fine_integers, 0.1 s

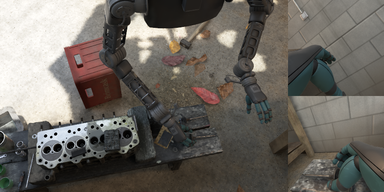R 412 8 42, 10 73 -68, 100 -6 8, 44, tips 15 18 124, 24 76 125, 6 76 125, -10 40 66. L 450 251 279, 70 5 -71, -71 -5 -70, 96, tips 15 12 123, 21 -106 124, 4 -106 125, -13 -107 122. Base. Camera 838 -327 1432, -45 9 -89, 20 98 0
41203,840,4153,-17839,-17456,-8628,4362,1512,1761,12448,2390,7648,12528,600,7597,12542,-1017,4040,6592,44950,25106,27869,-18185,16896,-6907,9600,1505,1200,12308,2111,-10569,12422,396,-10623,12529,-1255,-10689,12155,0,0,0

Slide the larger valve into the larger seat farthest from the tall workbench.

41167,1336,2250,-17851,-17466,-8600,4307,1511,1762,12451,2394,7652,12525,603,7591,12546,-1019,4040,6582,44878,25140,27847,-18186,16906,-6911,9600,1503,1195,12310,2112,-10562,12425,396,-10615,12531,-1257,-10691,12154,5,-1,0
